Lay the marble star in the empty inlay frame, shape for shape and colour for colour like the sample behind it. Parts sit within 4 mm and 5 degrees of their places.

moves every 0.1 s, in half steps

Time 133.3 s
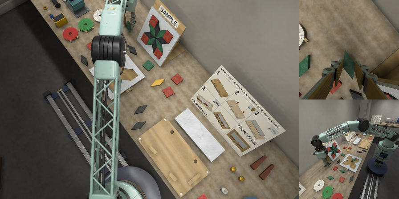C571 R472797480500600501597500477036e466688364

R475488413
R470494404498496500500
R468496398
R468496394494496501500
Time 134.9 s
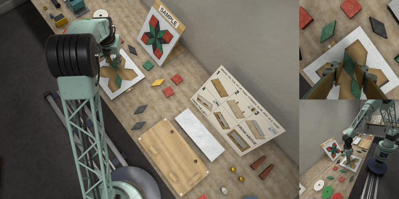C571 R452800414500600499599500485036e455635328

hold
R500502500
R498506500
R498508500
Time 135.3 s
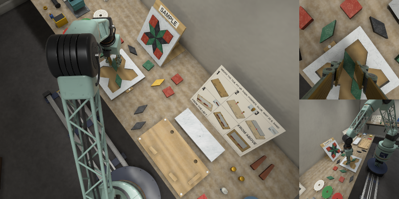C571 R452801414500600500599500485036e455635328

R500508500
R502510500
R500512500
R500516502
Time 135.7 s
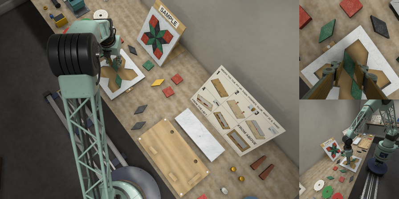C571 R452804414500600500599500485036e455637330

R498516502
hold
R500502502
hold
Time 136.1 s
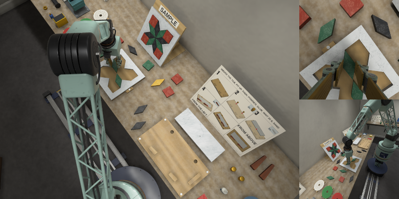C571 R452805414500600500599500485036e455638331

hold
R500500500500500500515
R500500500500500500510
hold
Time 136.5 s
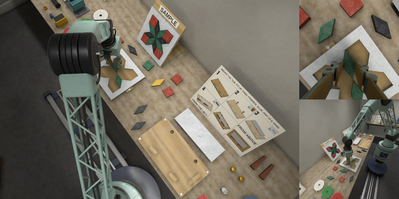C571 R452805414500600499599500485042e455638331

hold
hold
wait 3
R498480500
R494460507500500500503
